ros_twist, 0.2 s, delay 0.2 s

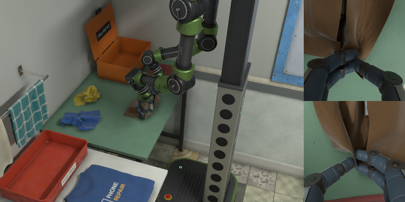R 330 -129 41, 7 0 -100, 100 0 7, 0, tips 0 -7 142, 12 10 145, -12 9 145. L 330 77 40, 7 0 -100, -100 0 -7, 0, tips 0 0 140, 12 -3 144, -12 -3 144. Base. Camera -278 1647 1401, 27 -75 -60, -94 -34 1

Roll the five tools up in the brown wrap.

right_twist: {linear: {x: 0.008, y: -0.004, z: 0.029}, angular: {x: -0.02, y: -0.07, z: 0.00}}
right_gripper: {position: 0.001}
right_thumb: {thumb_x: 0.000, thumb_y: 0.000, thumb_z: 0.000}
right_index: {index_x: 0.000, index_y: 0.000, index_z: 0.000}
right_middle: {middle_x: 0.000, middle_y: 0.000, middle_z: 0.000}
left_twist: {linear: {x: 0.002, y: -0.001, z: 0.027}, angular: {x: 0.00, y: -0.04, z: 0.02}}
left_gripper: {position: 0.000}
left_thumb: {thumb_x: 0.000, thumb_y: 0.000, thumb_z: 0.000}
left_index: {index_x: 0.000, index_y: 0.000, index_z: 0.000}
left_middle: {middle_x: 0.000, middle_y: 0.000, middle_z: 0.000}
cmd_vel: {linear: {x: 0.000, y: 0.000}, angular: {z: 0.00}}
